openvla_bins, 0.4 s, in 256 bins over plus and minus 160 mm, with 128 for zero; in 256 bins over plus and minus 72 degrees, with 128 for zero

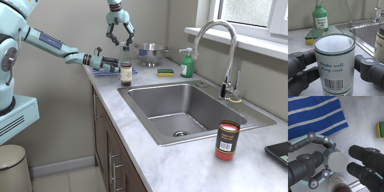R -115 -290 1258, 11 72 69, 99 -5 -11, 38, tips 0 -31 176, 15 29 178, -15 29 178. L -122 -155 1314, 96 22 15, 6 39 -92, 49, tips 0 37 176, 15 -35 177, -15 -35 178. Camera 1335, 3 -92 -39

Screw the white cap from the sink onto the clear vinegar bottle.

129 130 126 120 84 110 63 128 128 128 128 128 128 128 128 128 128 128 128 128 128 128 57 128 128 128 128 128 128 128 128 128
